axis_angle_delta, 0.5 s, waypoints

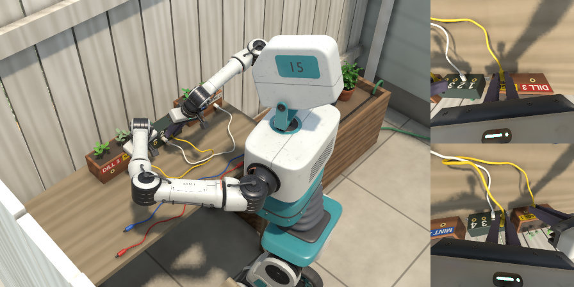R 540 19 133, 49 11 -86, 30 91 30, 14. L 594 150 83, 31 -18 -93, 15 98 -13, 14. Base. Camera -405 1078 1511, 40 -57 -71, -83 -55 -2

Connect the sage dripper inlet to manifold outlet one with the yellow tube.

right position: 3.3 1.5 -7.6; rotation: 0.08 -0.21 0.97 6.0; gripper: 0.0
left position: 0.7 -0.2 -3.0; rotation: -0.03 0.16 -0.99 3.3; gripper: 0.0
base: 0.0 0.0 0.0
